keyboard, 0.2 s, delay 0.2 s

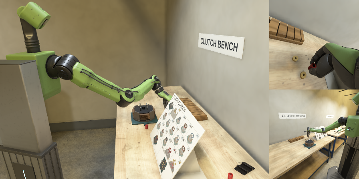R 203 553 1183, 0 100 -8, 89 -4 -46, 10, tips 15 35 124, 24 60 126, 6 58 125, -10 43 56. Base. Camera 646, -2 32 95, 100 5 0

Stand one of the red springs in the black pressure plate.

> a32 r16 w28 i1 q7 x10
